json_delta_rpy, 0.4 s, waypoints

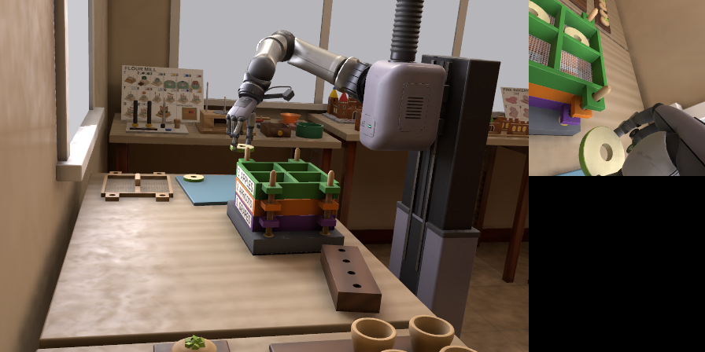R 447 7 155, 0 0 -100, 66 75 0, 35, tips 12 6 105, 12 70 105, 5 37 56, -8 35 50. Base. Camera 706 1284 420, -24 -94 -25, -97 23 7

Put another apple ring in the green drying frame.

{"arm": {"position": {"x": -61.5, "y": 82.3, "z": 38.7}, "rotation": {"roll": 0.0, "pitch": 0.0, "yaw": -0.5}, "grip": 0.25, "thumb": {"thumb_x": -0.4, "thumb_y": 3.7, "thumb_z": 0.1}, "index": {"index_x": 0.1, "index_y": -4.3, "index_z": 0.0}, "middle": {"middle_x": 0.0, "middle_y": 0.0, "middle_z": -0.1}, "ring": {"ring_x": 0.0, "ring_y": -0.5, "ring_z": 0.1}}, "base": {"forward": 0.1, "left": 0.1, "turn_left": 0.0}}
